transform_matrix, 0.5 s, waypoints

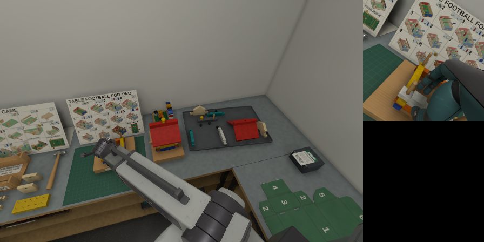R 678 164 118, 8 15 -99, 95 -32 3, 30, tips 15 25 122, 24 70 123, 6 70 123, -8 31 77, -18 31 69. Base. Head -36 46. Camera 19 125 912, 56 -40 -72, -58 -81 0
matrix: 0.309 0.948 0.081 0.678 0.937 -0.317 0.147 0.164 0.165 0.030 -0.986 0.118; gripper: 0.030; thumb: 0.015 0.025 0.122; index: 0.024 0.070 0.123; middle: 0.006 0.070 0.123; ring: -0.008 0.031 0.077; little: -0.018 0.031 0.069
base: 0.000 0.000 0.000
head: -0.622 0.808

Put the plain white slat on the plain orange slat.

matrix: 0.239 0.969 0.059 0.675 0.959 -0.246 0.139 0.140 0.149 0.023 -0.989 0.208; gripper: 0.031; thumb: 0.015 0.025 0.123; index: 0.024 0.071 0.123; middle: 0.006 0.071 0.123; ring: -0.008 0.031 0.078; little: -0.018 0.032 0.070
head: -0.620 0.809
